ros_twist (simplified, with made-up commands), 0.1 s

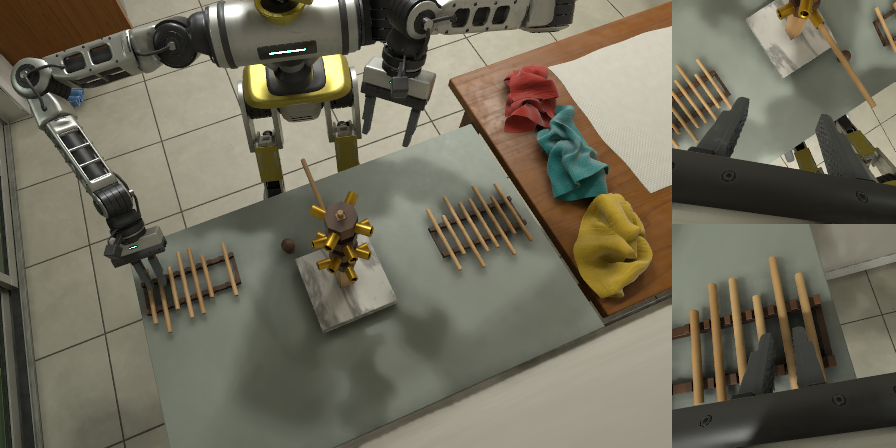R 456 -372 47, 63 14 -76, 22 -98 0, 19. L 338 163 341, 32 -18 -93, -50 -86 0, 66. Base. Camera 810 37 1005, -42 2 -91, 12 99 -4

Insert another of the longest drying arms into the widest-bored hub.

right_twist: {linear: {x: 0.033, y: 0.004, z: -0.078}, angular: {x: 0.00, y: 0.00, z: 0.00}}
right_gripper: {position: 0.019}
left_twist: {linear: {x: 0.000, y: 0.000, z: 0.000}, angular: {x: 0.00, y: 0.00, z: 0.00}}
left_gripper: {position: 0.066}
cmd_vel: {linear: {x: 0.000, y: 0.000}, angular: {z: 0.00}}
